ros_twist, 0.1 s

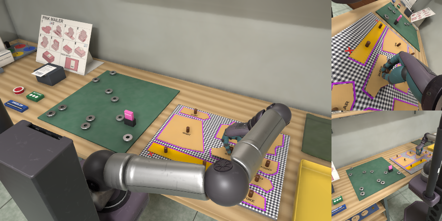R 433 -294 44, 0 0 -100, 8 100 0, 3, tips 15 37 124, 25 52 125, 6 57 125, -10 43 56, -22 42 51. Base. Camera -260 -371 746, 70 36 -61, 45 -89 -1

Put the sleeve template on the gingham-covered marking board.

twist: {linear: {x: 0.002, y: -0.002, z: -0.025}, angular: {x: 0.00, y: 0.00, z: 0.00}}
gripper: {position: 0.000}
thumb: {thumb_x: 0.000, thumb_y: 0.000, thumb_z: 0.000}
index: {index_x: 0.000, index_y: 0.000, index_z: 0.000}
middle: {middle_x: 0.000, middle_y: 0.000, middle_z: 0.000}
ring: {ring_x: 0.000, ring_y: 0.000, ring_z: 0.000}
little: {little_x: 0.000, little_y: 0.000, little_z: 0.000}
cmd_vel: {linear: {x: 0.000, y: 0.000}, angular: {z: 0.00}}
